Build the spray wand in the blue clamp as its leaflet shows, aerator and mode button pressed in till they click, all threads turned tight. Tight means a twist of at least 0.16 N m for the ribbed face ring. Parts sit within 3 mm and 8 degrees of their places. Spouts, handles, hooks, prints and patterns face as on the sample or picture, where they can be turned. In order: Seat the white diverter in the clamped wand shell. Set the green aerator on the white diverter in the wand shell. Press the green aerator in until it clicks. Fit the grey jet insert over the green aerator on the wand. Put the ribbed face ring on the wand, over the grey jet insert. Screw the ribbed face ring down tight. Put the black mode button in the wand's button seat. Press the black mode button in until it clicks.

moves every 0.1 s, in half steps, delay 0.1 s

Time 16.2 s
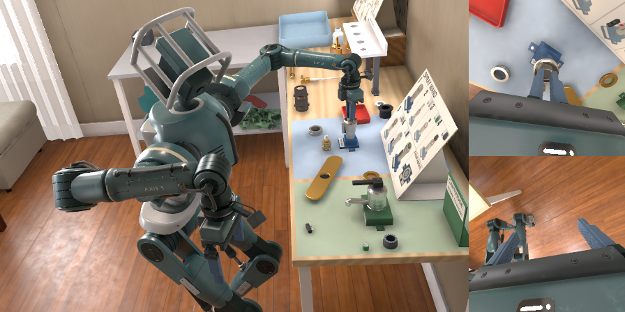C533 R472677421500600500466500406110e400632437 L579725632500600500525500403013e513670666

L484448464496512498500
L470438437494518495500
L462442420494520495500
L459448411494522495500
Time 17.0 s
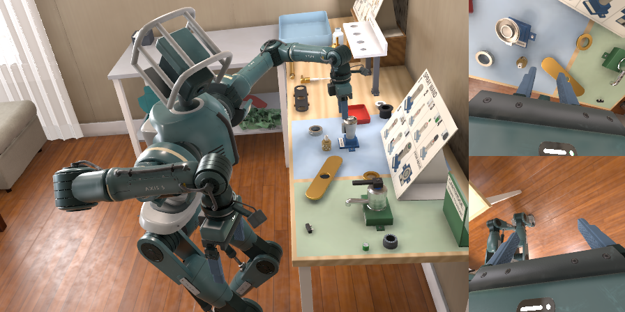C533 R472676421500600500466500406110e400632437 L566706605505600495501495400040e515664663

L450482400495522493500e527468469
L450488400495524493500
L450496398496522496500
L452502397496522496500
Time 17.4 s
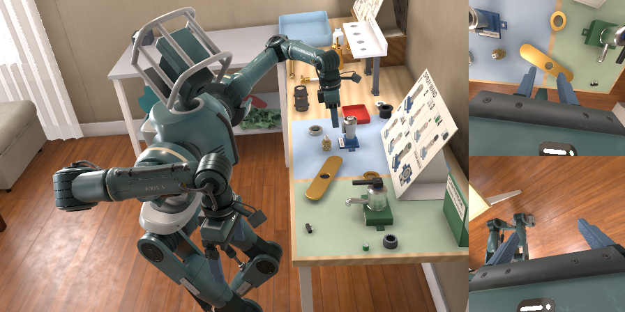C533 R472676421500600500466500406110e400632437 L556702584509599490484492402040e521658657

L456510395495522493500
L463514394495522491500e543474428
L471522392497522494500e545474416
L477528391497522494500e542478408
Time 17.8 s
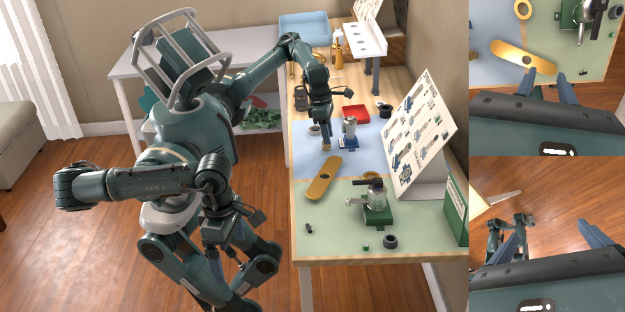C533 R472676421500600500466500406110e400632437 L546703562512598487468491406040e530652643

L487536392497522492500
L495540395497522492500
L507544396497522492500
L514548397497522492500
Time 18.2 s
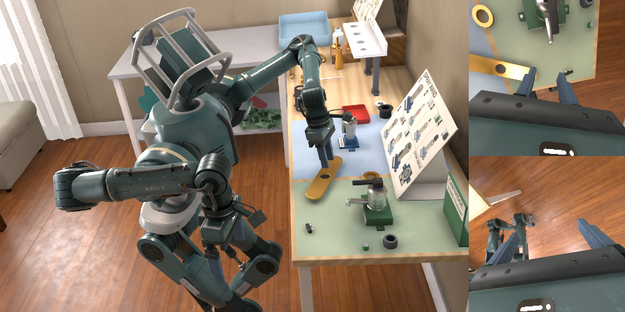C533 R472676421500600500466500406110e400632437 L543710539515597483453492412040e539650623

L522552402497522492500
L530556405497522492500
L536558407497520490500e508534416
L537560409497520490500e502534418
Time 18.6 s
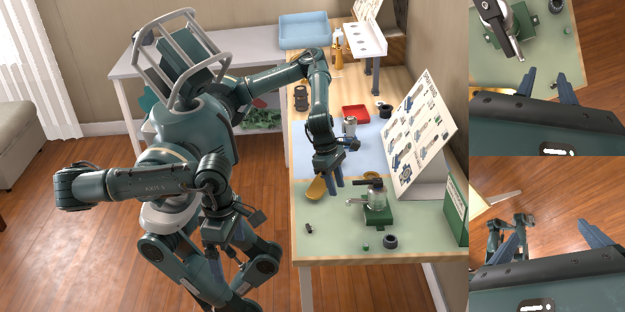C533 R472676421500600500466500406110e400632437 L547721518517596479439494421040e543656603

L538558419497520490500
L537556429499518490500
L534550443499514492500
L529542457499512492500
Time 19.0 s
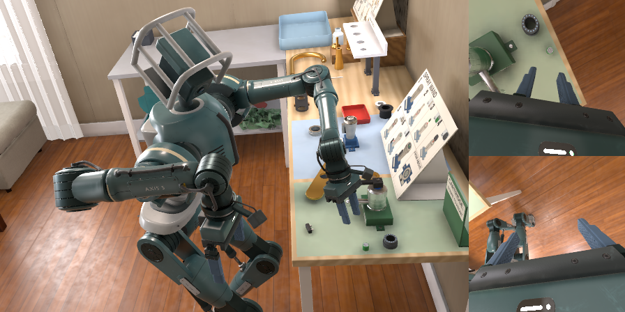C533 R472676421500600500466500406110e400632437 L554733500520595476428497430040e543663586

L523532474499508494500
L516524485500506496500
L509514493
hold
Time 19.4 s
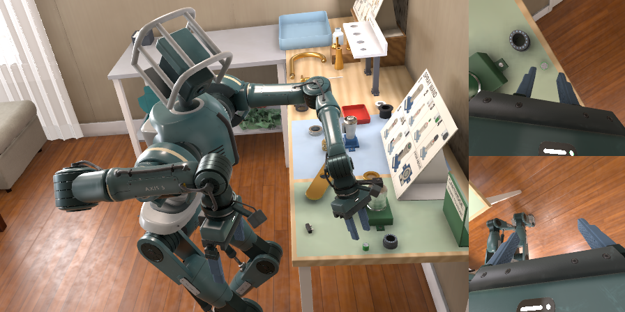C533 R472676421500600500466500406110e400632437 L558741493522594474424500435040e542669580

hold
hold
hold
L506514501
L510528501
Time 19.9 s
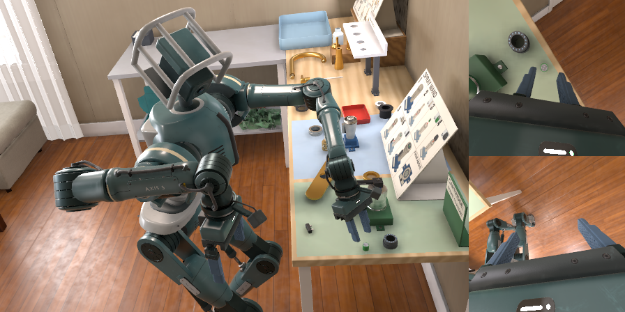C533 R472676421500600500466500406110e400632437 L559741493522594474423500436040e542669579

L510534499
L509530495498500500500
L507526495
L507522495
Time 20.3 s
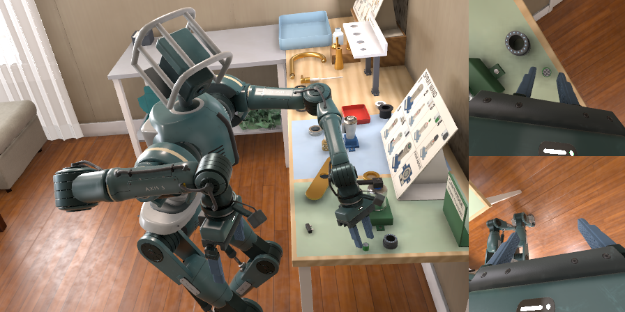C533 R472676421500600500466500406110e400632437 L561748493522594473424500435040e542673578

L502514496
hold
hold
hold
L500500500500500500468
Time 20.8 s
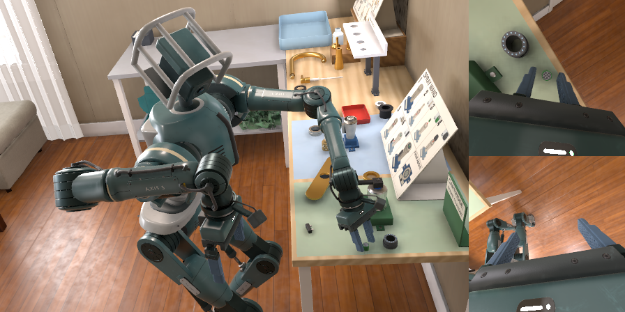C533 R472676421500600500466500406110e400632437 L561751492522594473424500436040e542675577

hold
hold
hold
hold
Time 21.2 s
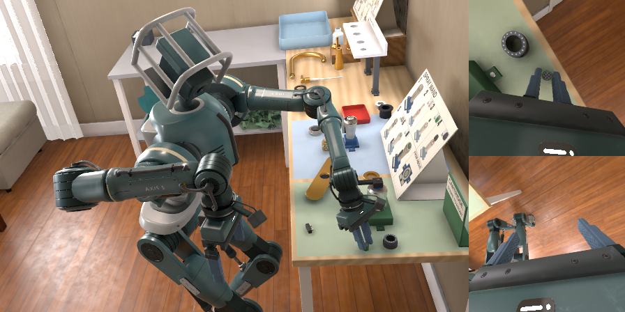C533 R472676421500600500466500406110e400632437 L561751492522594473424500436018e542675577

hold
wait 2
L497474506500498500500
L495444512500496502500
L495418526500494502500
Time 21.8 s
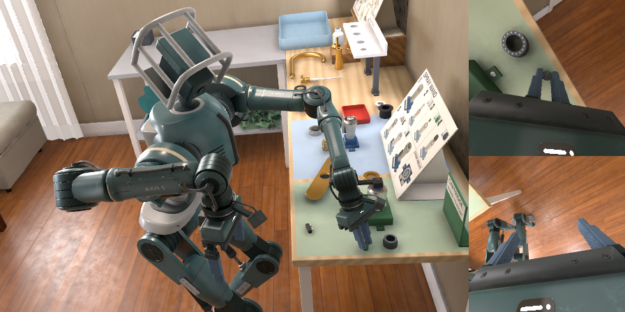C533 R472676421500600500466500406110e400632437 L561749492522594473424500435017e542674578

L494408542502492500500
L494406560502490500500
L495410570502488502500
L498418580502488502500
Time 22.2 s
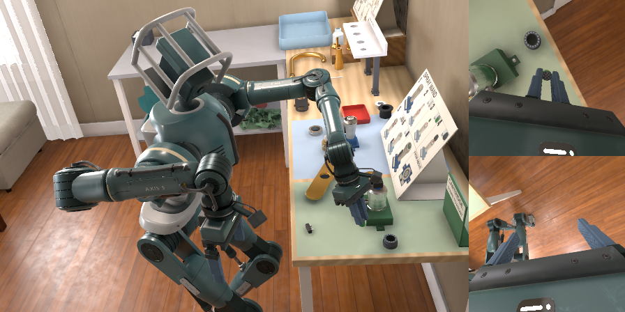C533 R472676421500600500466500406110e400632437 L560733499523594475427500432017e543663588

L501426587502490500500e495452586
L503432593500490500500e489454589
L504438597500488502500e485464593
L508444601502488502500
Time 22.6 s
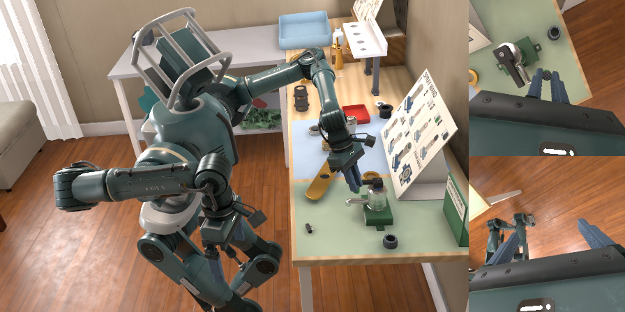C533 R472676421500600500466500406110e400632437 L559714518525594477433500426017e543652605

L510448603502488502500
L511454608502488500500
L513460610502488500500
L515466610502488500500
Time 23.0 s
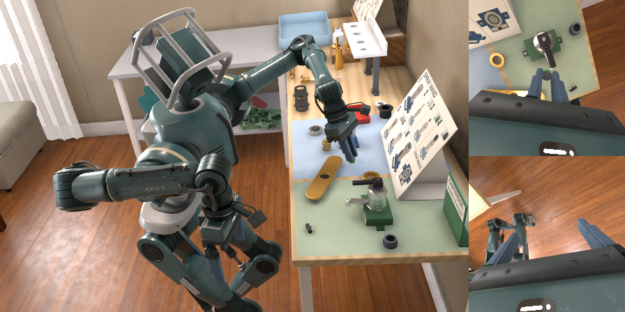C533 R472676421500600500466500406110e400632437 L561703540526594479440499420017e538649626

L519472610502488500500
L521480613502488500500e453516586
L523486615500488502500e450522581
L523494615500486502500e448530575
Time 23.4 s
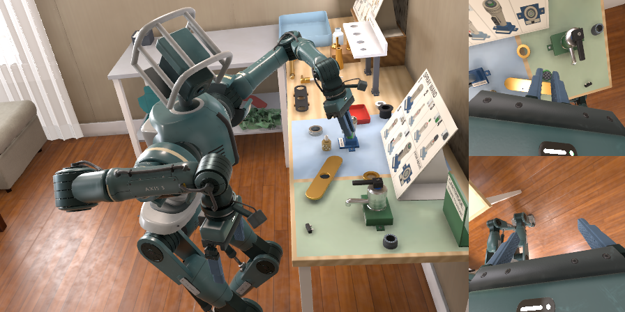C533 R472676421500600500466500406110e400632437 L564696564528594482447500415017e529652645

L525500613502486500500
L525508611502488498500
L527516611500488498500
L527526611500486500500
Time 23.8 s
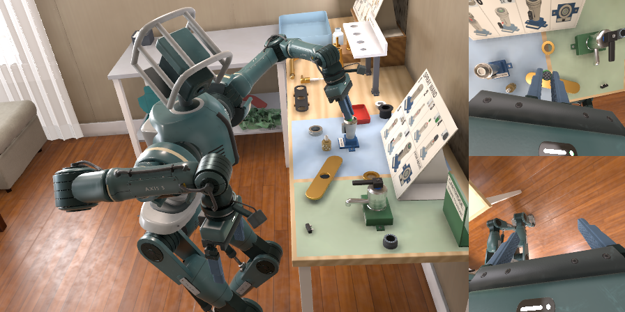C533 R472676421500600500466500406110e400632437 L569696588529594484455499411017e517660660

L527532607502486500500
L526542603502486500500
L524550599500486498500
L521554591500488498500
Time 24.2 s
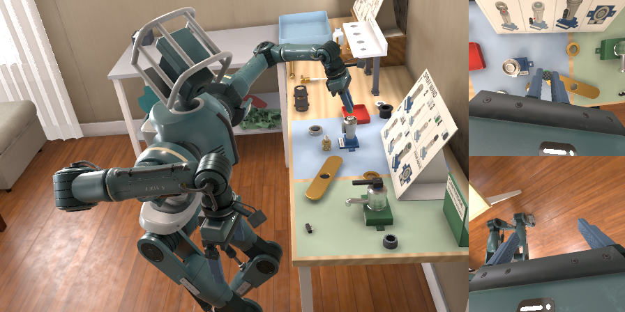C533 R472676421500600500466500406110e400632437 L575703610531594488464499407017e507669669

L518554580500490500500
L514550564500490500500
L511546547500492498500
L507536529500494498500
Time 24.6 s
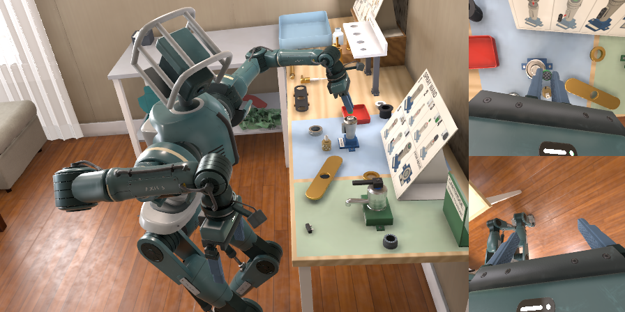C533 R472676421500600500466500406110e400632437 L578714628532594489471499404017e499674674

L504526517500496500500
L501514506
hold
hold
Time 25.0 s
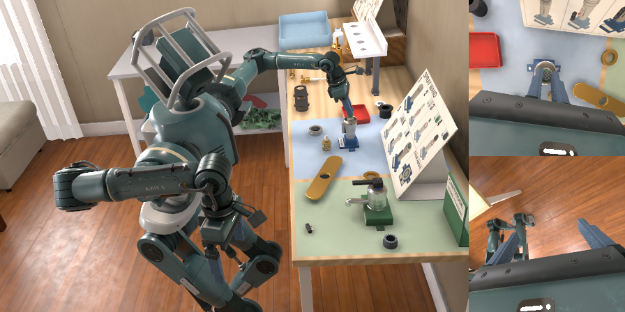C533 R472676421500600500466500406110e400632437 L580720632533594491474499403017e497675674

hold
L500502498
L498506498
L498508498
L500508500
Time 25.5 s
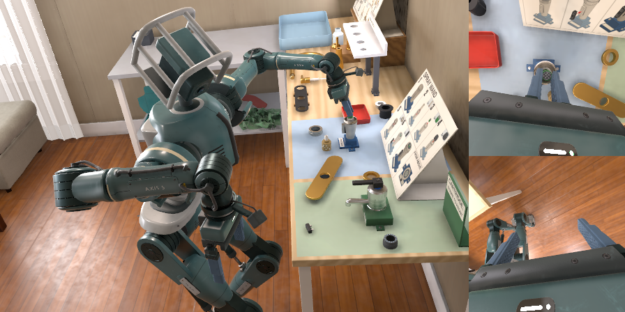C533 R472676421500600500466500406110e400632437 L579721632533594491474499403017e497675674

L500506500
hold
hold
hold
L500500500500500502510
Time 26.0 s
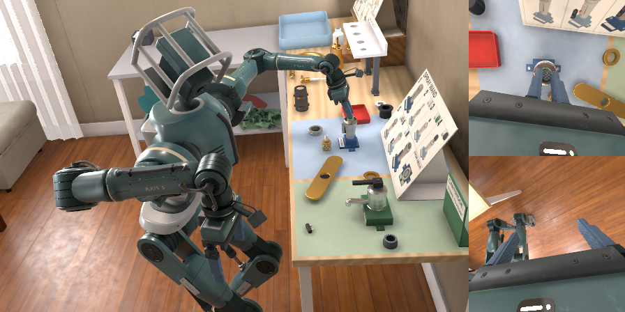C533 R472676421500600500466500406110e400632437 L579722632533594491474499403017e497676675

L500500500500500502508
hold
hold
L500494500502500502500
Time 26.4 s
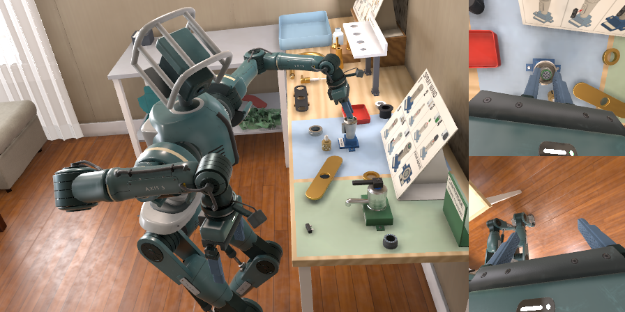C533 R472676421500600500466500406110e400632437 L579722632532594491474499403025e497675674

L500486500503500508500
L500484500504500517500
L500492500508500525500
L500500502509500529500
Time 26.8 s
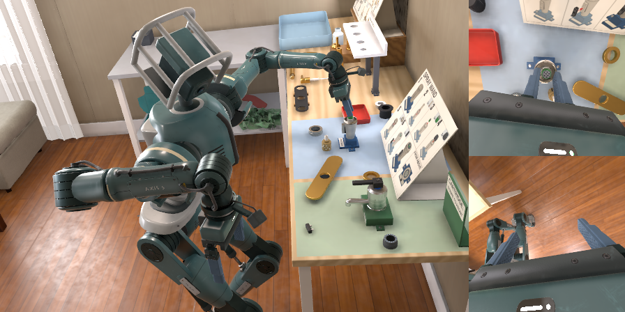C533 R472676421500600500466500406110e400632437 L579720632526596492474499403025e500674673

L500504500509500529500e545474472
L498504500507498527500
L500502500506498521500
L500504502505500513500
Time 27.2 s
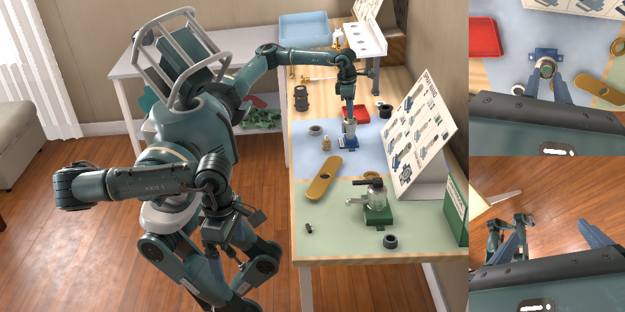C533 R472676421500600500466500406110e400632437 L579720632506600498475500403025e510669668

hold
L500500500502500502500
L500500500500500502482
L500500500500500500500
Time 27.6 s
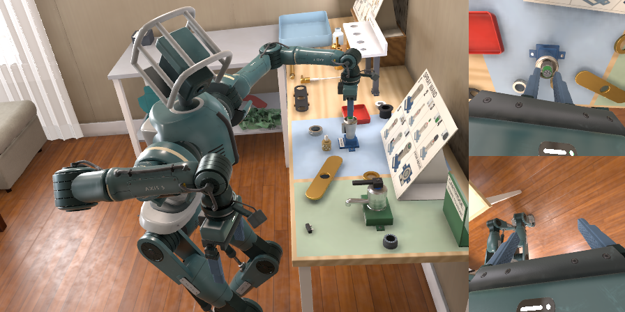C533 R472676421500600500466500406110e400632437 L579721632500600500475500403025e512668666

hold
hold
hold
hold
